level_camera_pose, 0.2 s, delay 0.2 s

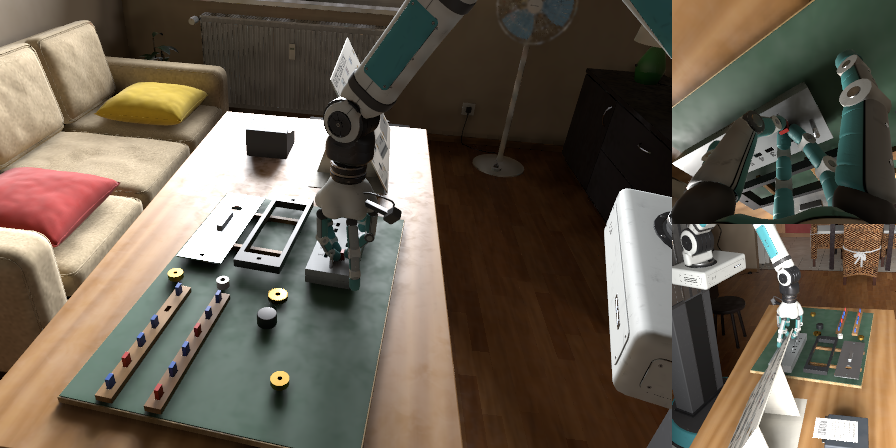R 41 533 766, 1 100 0, -99 1 12, 7, tips 0 -10 145, 89 -29 145, 7 11 148, -7 10 148, -89 -29 145. Base. Camera 591, 3 53 85, 100 -5 0
R510633441501600500401501512007t500500500i500500500m500500500r500500500l500500500 B500500500

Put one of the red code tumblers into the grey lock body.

R510633441501600500401501512025t500491501i517495489m505506499r495507498l486496491
